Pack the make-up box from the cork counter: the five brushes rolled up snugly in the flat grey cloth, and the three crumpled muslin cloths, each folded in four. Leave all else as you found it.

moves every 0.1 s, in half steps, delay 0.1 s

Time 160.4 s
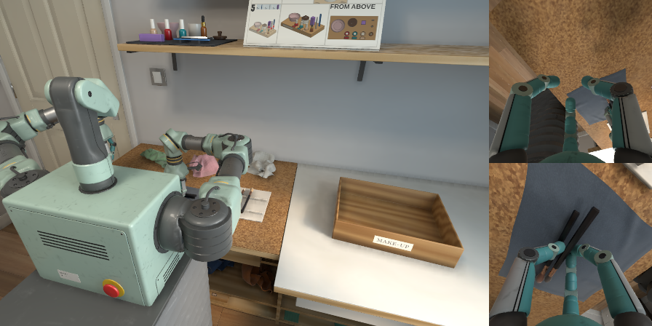C528 R440656478500600500473500404009t500481647i507505646m492506646e501590443 L371620483500600500526500597039t500528647i524486646m476486646e317581442

Rt500492499i511506500m489506500
Rt500491499i511506500
Rt500495500m492504501
Rt500502500i504502501
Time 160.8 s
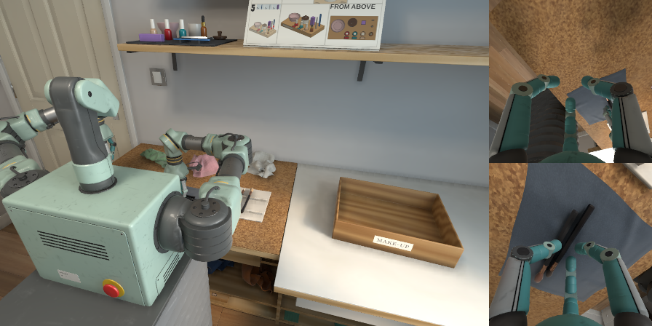C528 R440656478500600500473500404026t500474646i515510646m484510646e501590443 L371620483500600500526500597039t500528647i524486646m476486646e317581442

Rt500505501
Rt500504500
Rt500502500
hold
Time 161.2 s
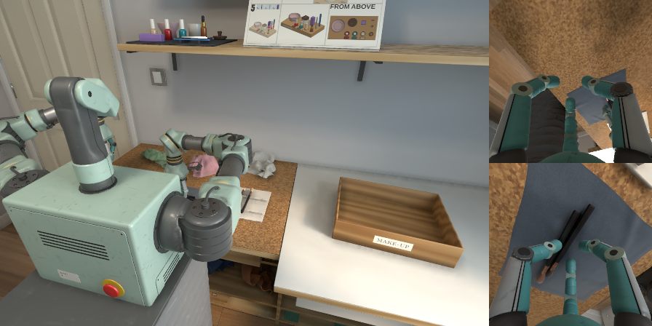C528 R440656478500600500473500404030t500476647i520512647m481512647e501590443 L371620483500600500526500597039t500528647i524486646m476486646e317581442

hold
R502486496
R504474496
R506466498
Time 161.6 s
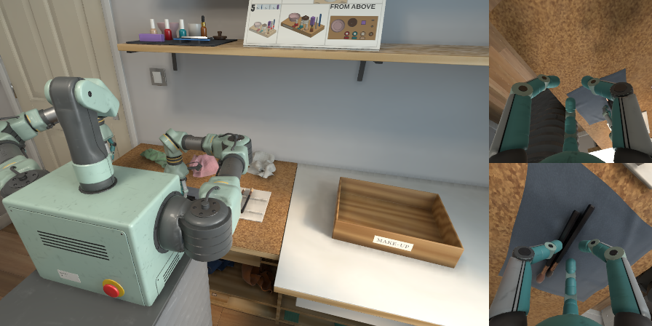C528 R440656478500600500473500404030t500477647i520512647m481512647e501590443 L371620483500600500526500597039t500528647i524486646m476486646e317581442

R506466498
R508468499
R510472497
R516478497500512500500
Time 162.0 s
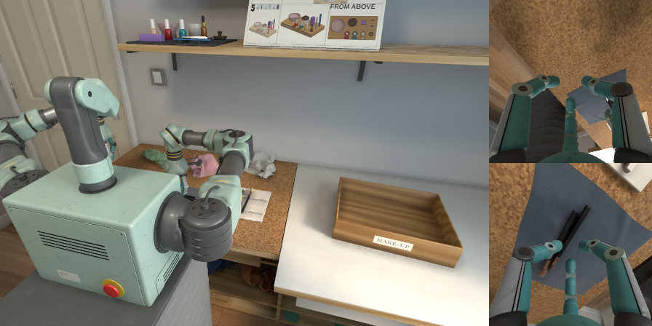C528 R441651478500600500473500404030t500477647i519512647m481512647e502586443 L371620483500600500526500597039t500528647i524486646m476486646e317581442

R522480496500524500500
R531482494500534500500
R538484495500536500500
R551486494500538500500
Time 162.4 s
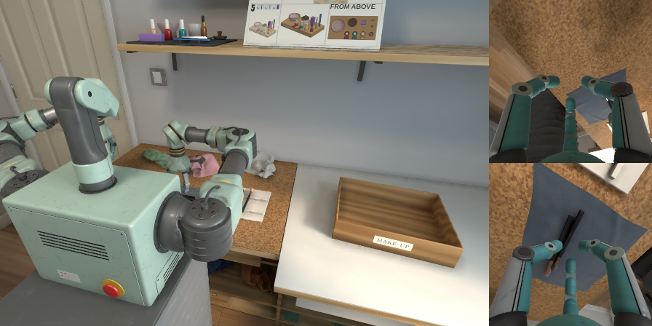C528 R445647477500600500460500408030t500477647i519512647m481512647e507584442 L371620483500600500526500597039t500528647i524486646m476486646e317581442

R557486492500538500500
R565486491502538500500
R569488491500536500500
R573488489500536500500
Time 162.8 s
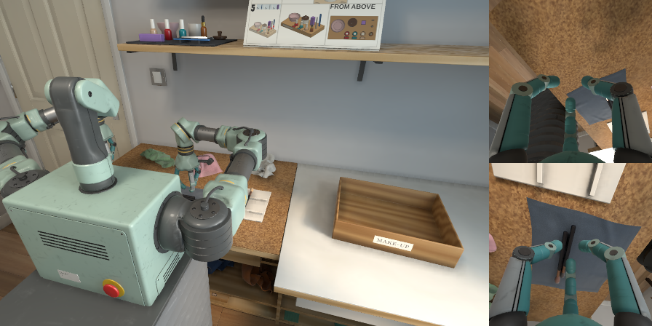C528 R453645477500600500443500418030t500477647i519512647m481512647e514584440 L371620483500600500526500597039t500528647i524486646m476486646e317581442

R573490489500538500500
R571490489500538500500
R571492489500538500500
R567494491500536500500
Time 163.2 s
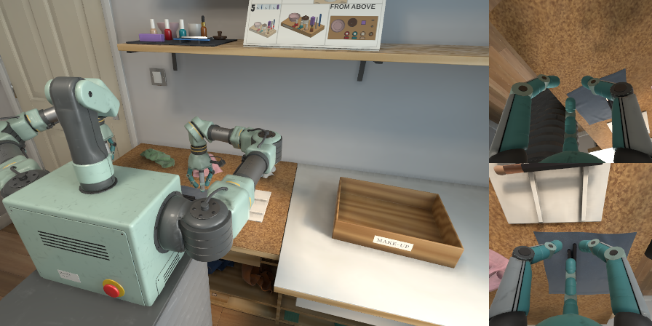C528 R467644475500600500424500435030t500477647i519512647m481512647e527584435 L371620483500600500526500597039t500528647i524486646m476486646e317581442

R565496491500536500500
R561498490500536500500
R561498488500536500500
R561500488500536500500
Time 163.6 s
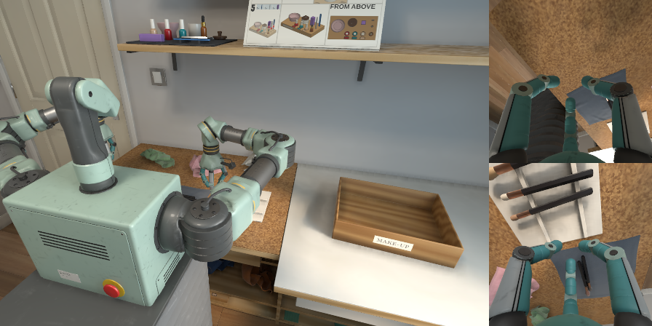C528 R478643474500600500411500454030t500477647i519512647m481512647e536585431 L371620483500600500526500597039t500528647i524486646m476486646e317581442

R563502489500536500500
R563504489500536500500
R563504489500536500500
R563506489500536500500
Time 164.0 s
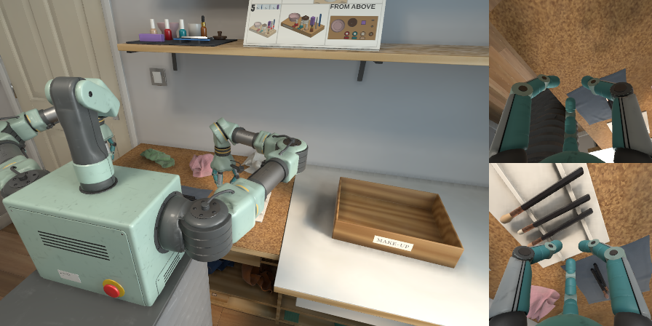C528 R489644472500600500403500474030t500477647i519512647m481512647e544587425 L371620483500600500526500597039t500528647i524486646m476486646e317581442

R561506488500536500500
R557508488500536500500
R553508488500536500500
R547510489500536500500
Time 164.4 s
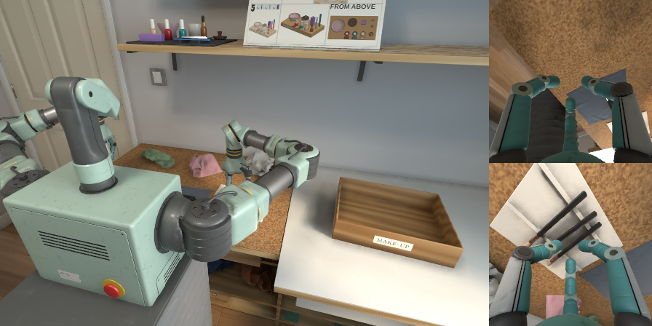C528 R499646471500600500400500496030t500477647i519512647m481512647e550589420 L371620483500600500526500597039t500528647i524486646m476486646e317581442

R541510491500536500500
R533512492500536500500
R523512494500534500500
R514512495500524500500
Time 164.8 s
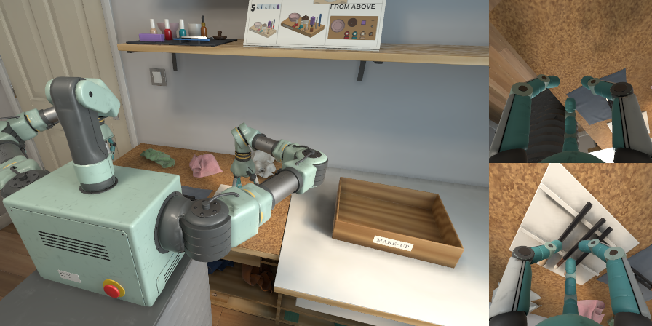C528 R506648470500600500402500518030t500477647i519512647m481512647e554591417 L371620483500600500526500597039t500528647i524486646m476486646e317581442

R508514497
R506516496
R506518496
R504520496
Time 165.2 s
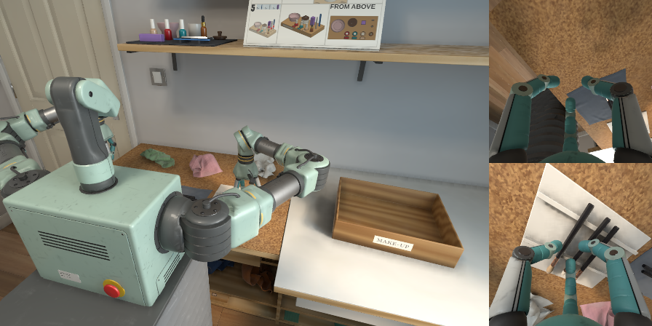C528 R508650469500600500403500526030t500477647i519512647m481512647e554593416 L371620483500600500526500597039t500528647i524486646m476486646e317581442

R504522496
R502524496
R502522498
R502514498
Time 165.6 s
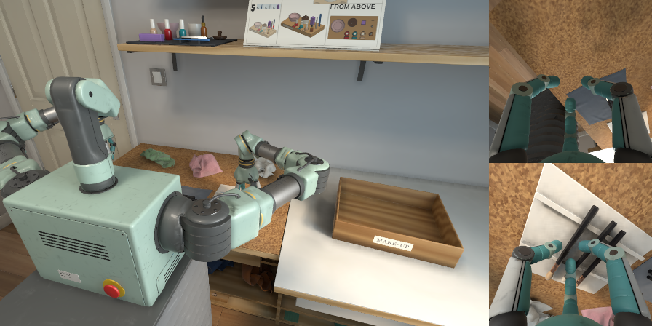C528 R508654469500600500403500525030t500477647i519512647m481512647e554596415 L371620483500600500526500597039t500528647i524486646m476486646e317581442

R500506498
hold
hold
hold
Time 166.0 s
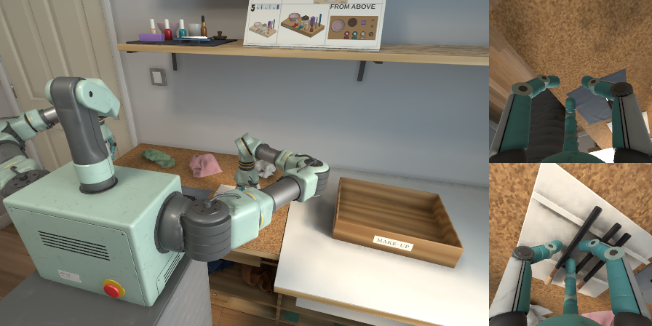C528 R508657469500600500403500525030t500477647i519512647m481512647e554597415 L371620483500600500526500597039t500528647i524486646m476486646e317581442

Rt500505500i495497500m504497500
hold
Rt500505500i495497500m504497500
Rt500505500i495497500m505497500
Rt500505500i495497500
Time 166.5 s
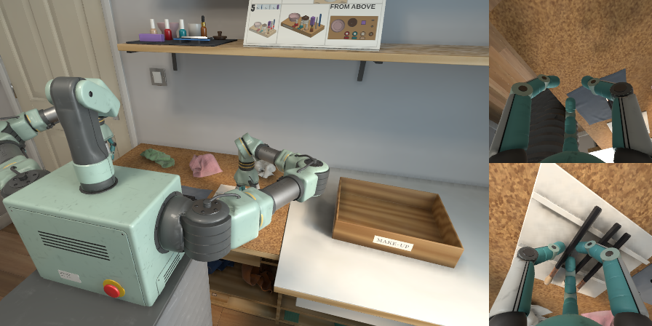C528 R508657469500600500403500525019t500482647i515509647m484509647e554597415 L371620483500600500526500597039t500528647i524486646m476486646e317581442

Rt500505500i495497500m505497500
Rt500500499i495496499m501500499
Ri494495499m500500499
Rt500500499i494495499
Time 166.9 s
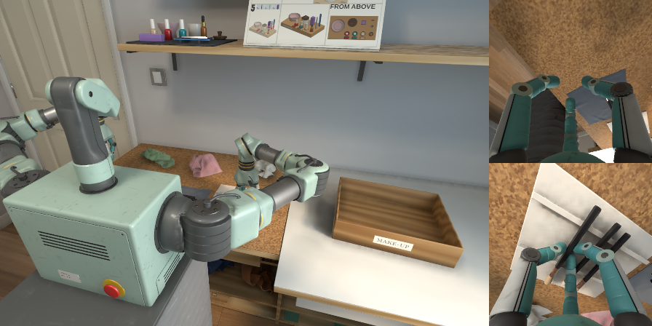C528 R508657469500600500403500525013t500483647i510507647m488508647e554597415 L371620483500600500526500597039t500528647i524486646m476486646e317581442

Rt500505499i497497498m504497499
Rt500510497i494495495m509494496
Rt500514494i490493492m513492493
Ri490491492
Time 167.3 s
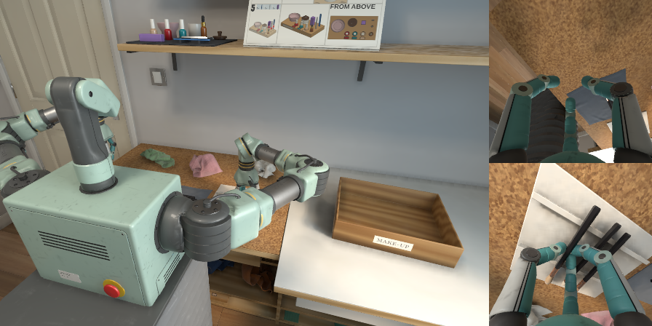C528 R508657469500600500403500525007t500485647i506506646m492506645e554597415 L371620483500600500526500597039t500528647i524486646m476486646e317581442

Ri489491492m510492493
Rm510493494
hold
hold
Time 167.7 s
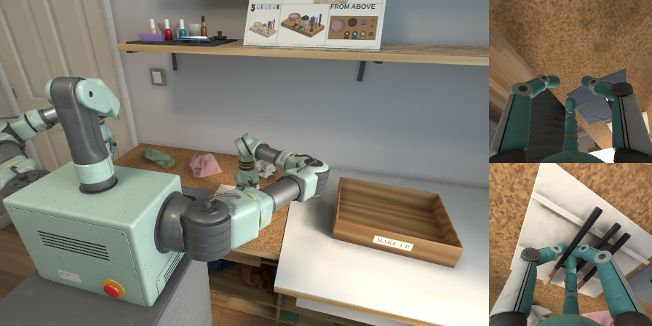C528 R508657469500600500403500525005t500485647i505505645m493506645e554597415 L371620483500600500526500597039t500528647i524486646m476486646e317581442

R500486498
R500474498
R500466498
R498466498
R498470500
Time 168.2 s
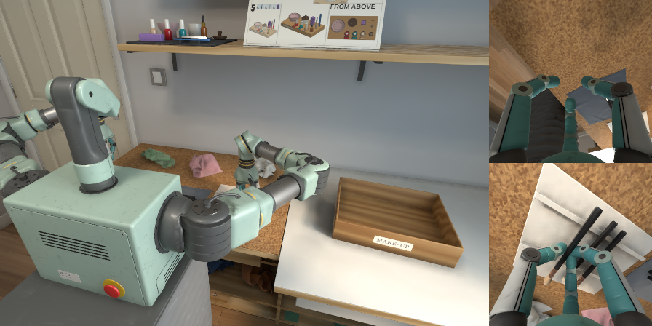C528 R508653469500600500403500525005t500485647i505505645m493506645e554594416 L371620483500600500526500597039t500528647i524486646m476486646e317581442

R496474500500498500500
R490480499500486500500
R484484501500474500500
R472486500500464500500
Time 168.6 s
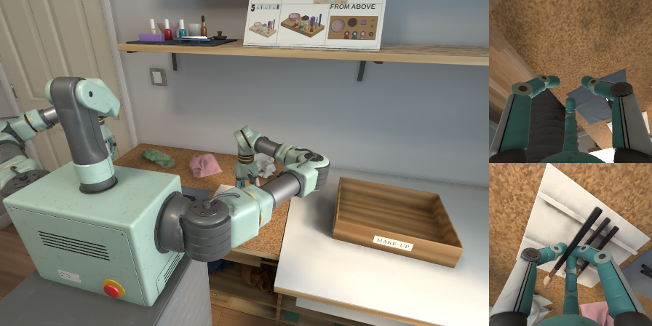C528 R507649470500600500402500521005t500485647i505505645m493506645e554592417 L371620483500600500526500597039t500528647i524486646m476486646e317581442

R460488501500462500500
R448488502500460500500
R440488504500460500500
R431490505500460500500
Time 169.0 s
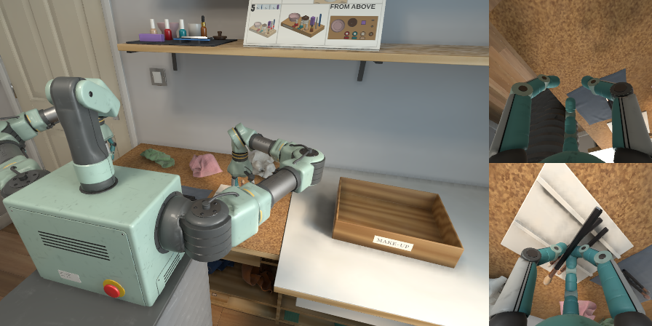C528 R500647470500600500400500498005t500485647i505505645m493506645e549589421 L371620483500600500526500597039t500528647i524486646m476486646e317581442

R427490505500462500500
R423492504500462500500
R421492504502462500500
R419492504502460500500
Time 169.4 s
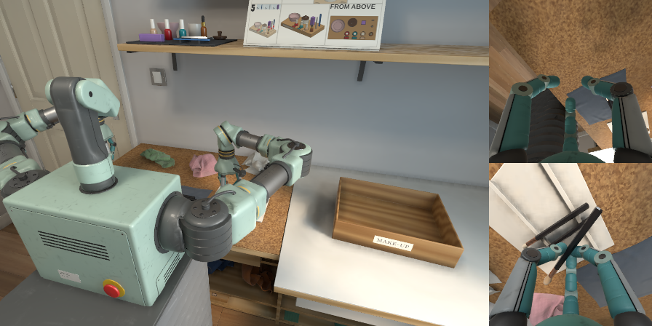C528 R489646471500600500403500478005t500485647i505505645m493506645e543588426 L371620483500600500526500597039t500528647i524486646m476486646e317581442

R421492504500460500500
R425494504500460502500
R431496505500462502500
R436498503502462502500
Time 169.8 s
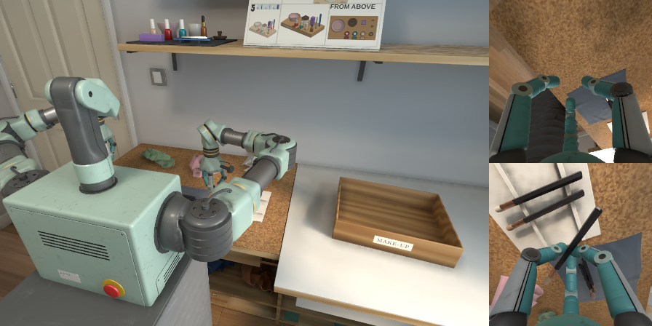C528 R473645473500600500412500452005t500485647i505505645m493506645e530586434 L371620483500600500526500597039t500528647i524486646m476486646e317581442

R438498503502464500500
R436500503500466500500
R434502503500466500500
R432504503500466500500
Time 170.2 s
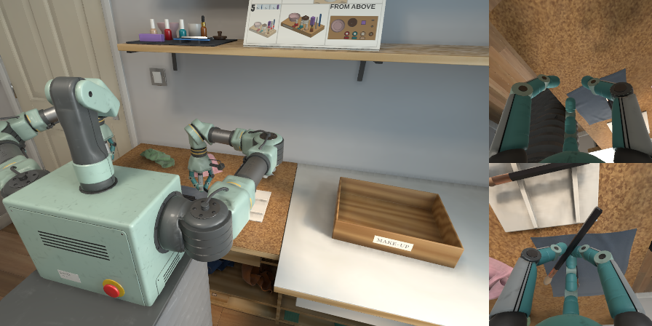C528 R463645474500600500423500436005t500485647i505505645m493506645e523585437 L371620483500600500526500597039t500528647i524486646m476486646e317581442

R432506503502466500500
R434506503502466500500
R436506503500466500500
R440508504500466502500
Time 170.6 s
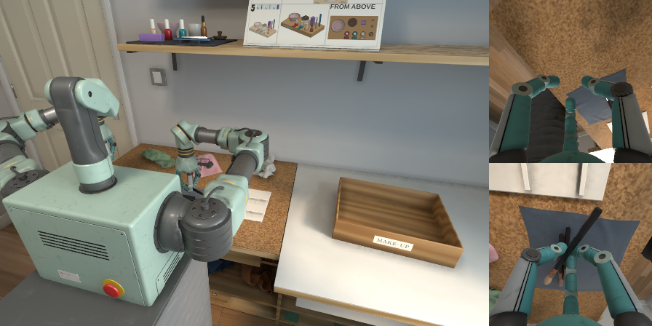C528 R451647475500600500438500422005t500485647i505505645m493506645e513585441 L371620483500600500526500597039t500528647i524486646m476486646e317581442

R444508502500468502500
R452510500502468502500
R458510501502466500500
R468510500500466500500e459512507
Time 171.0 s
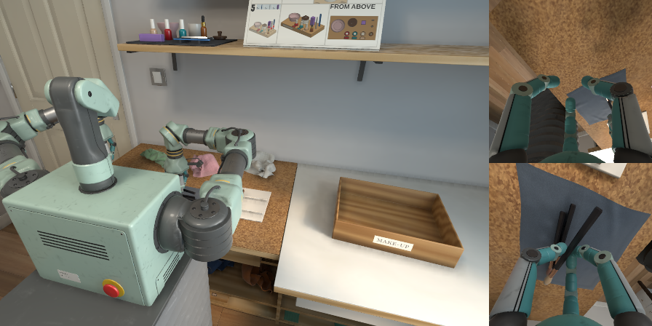C528 R440649476500600500455500411005t500485647i505505645m493506645e503585443 L371620483500600500526500597039t500528647i524486646m476486646e317581442

R478508500500468500500
R486508499500478500500
R492510497
R496512496
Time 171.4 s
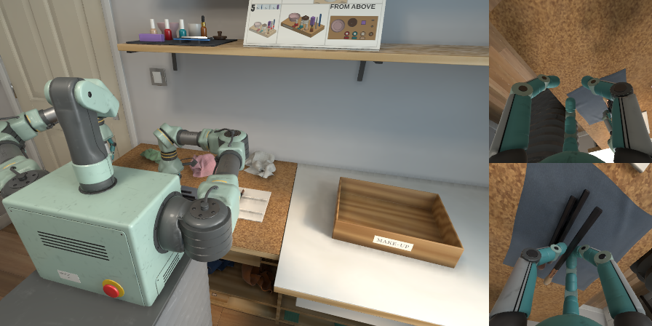C528 R436651476500600500472500404005t500485647i505505645m493506645e498587443 L371620483500600500526500597039t500528647i524486646m476486646e317581442

R498512498
R498512498
R498514498
R500514498
